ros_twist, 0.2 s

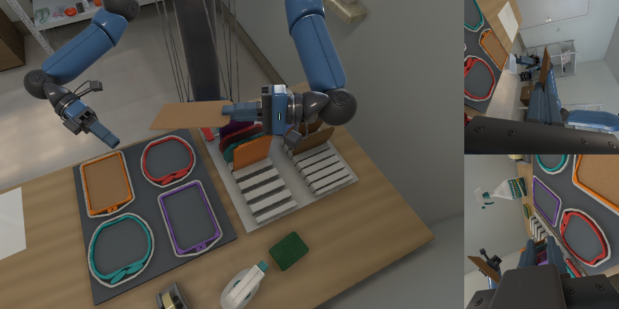R 463 -353 172, 69 57 -46, -37 -26 -89, 20. L 572 -55 319, -33 -93 -13, -38 0 93, 1. Base. Camera 901 -142 741, -47 14 -87, 29 96 0

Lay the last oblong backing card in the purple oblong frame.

right_twist: {linear: {x: 0.061, y: 0.169, z: 0.184}, angular: {x: 0.37, y: -0.94, z: 0.85}}
right_gripper: {position: 0.020}
left_twist: {linear: {x: -0.024, y: -0.023, z: -0.005}, angular: {x: 0.00, y: 0.18, z: -0.06}}
left_gripper: {position: 0.000}
cmd_vel: {linear: {x: 0.000, y: 0.000}, angular: {z: 0.00}}
